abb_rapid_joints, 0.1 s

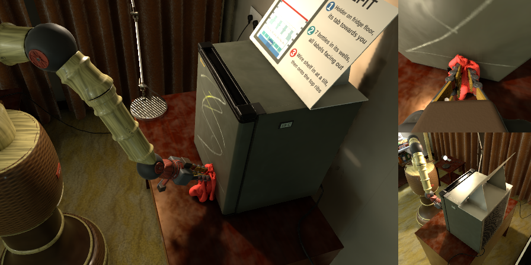R joints 23 32 43 80 -71 -36 33, 744 -135 871, 70 30 -65, 39 -92 -1, 15. Torso joints 266. Base. Camera 561 -840 1780, 15 71 -69, 98 -17 5
MoveAbsJ [22.8,31.6,42.9,79.6,-70.9,-35.6,33.0], vmax, fine, tool0;
g_MoveTo 15.1;
Set_torso [266.2];
Set_base [0.0,0.0,0.0];

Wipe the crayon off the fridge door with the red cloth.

MoveAbsJ [27.2,35.9,38.4,77.0,-77.8,-36.7,37.4], vmax, fine, tool0;
g_MoveTo 8.4;
Set_base [0.1,0.0,0.0];
